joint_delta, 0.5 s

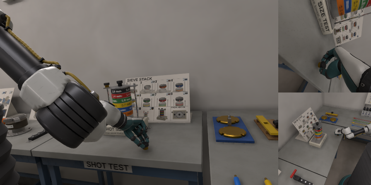R joints -29 42 102 -15 -58 42, 277 -544 35, -19 -53 -83, 94 -35 0, 22, tips 16 28 124, 23 65 125, 5 65 125, -9 41 58, -21 41 52. Torso joints 446. Base. Camera -421 -513 367, 98 -5 -17, -7 -99 -11

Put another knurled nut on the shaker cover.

R500690499664607447486t503529489i498485495m500485493r499501498l500500499 B500500500
